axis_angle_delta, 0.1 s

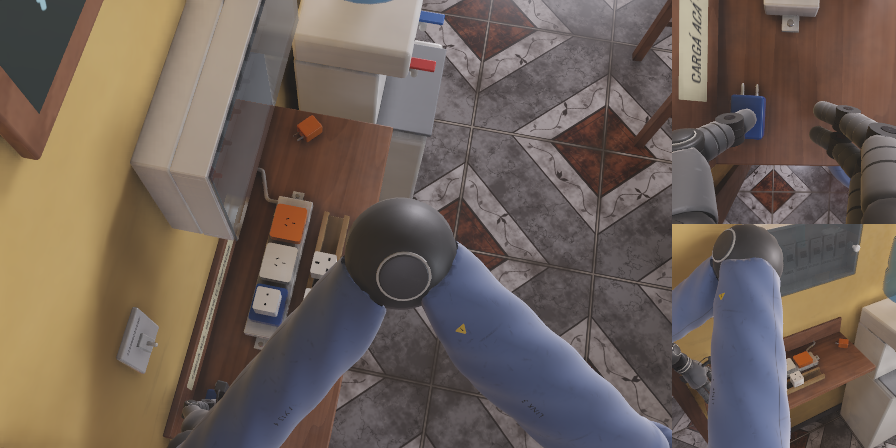R 692 21 933, 14 -31 -94, -90 -43 1, 61, tips 0 -43 176, 15 41 178, -15 41 178. Base. Camera 463 4 2210, 23 -27 -93, -78 -63 -1

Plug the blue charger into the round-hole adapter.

position: -0.1 0.0 -0.8; rotation: 0.61 -0.74 0.27 0.1; gripper: 6.2; thumb: 0.0 0.0 0.0; index: 0.0 0.0 0.0; middle: 0.0 0.0 0.0
base: 0.0 0.0 0.0
